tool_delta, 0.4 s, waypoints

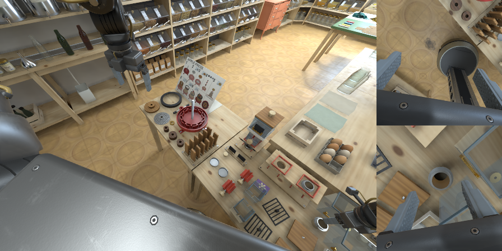R 623 707 37, 0 100 0, 99 0 15, 66. L -204 323 442, 0 100 0, 95 0 -33, 110. Base. Camera 831, 0 80 61, 100 0 0

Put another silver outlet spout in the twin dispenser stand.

R487500567500500481500 L501500499 B500500500
